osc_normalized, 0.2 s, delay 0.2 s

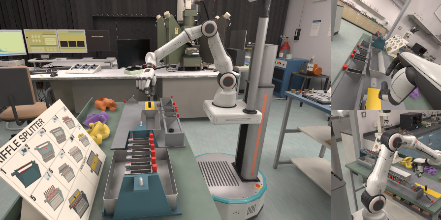R 582 133 123, -2 28 -96, 32 91 26, 13, tips 25 42 155, 25 91 156, 9 62 105, -14 57 94, -30 55 84. Base. Camera 546 1415 509, -5 -94 -35, -100 5 1

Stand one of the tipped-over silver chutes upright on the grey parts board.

[-0.081, -0.077, -0.054, 0.104, 0.051, 0.196, 0.81, 0.000, 0.000, 0.000, 0.000, 0.000, 0.000, 0.000, 0.000, 0.000, 0.000, 0.000, 0.000, 0.000, 0.000, 0.000, 0.000, 0.000, 0.000]
